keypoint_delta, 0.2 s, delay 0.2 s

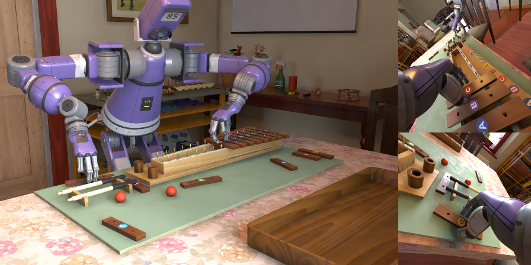R -337 417 1182, 0 100 0, 46 0 -89, 37, tips 15 21 124, 24 73 125, 6 73 125, -10 40 66. L 80 358 1424, 0 100 0, 74 0 67, 29, tips 15 -25 123, 24 -69 125, 6 -70 125, -10 -43 56. Base. Camera 448, 0 23 97, 100 0 0

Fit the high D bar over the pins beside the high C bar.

R500505500506500488494500512t500508500i499494500m500492500r500500500 L501501501504499504494499495t500507501i500500500m500500500r500500500
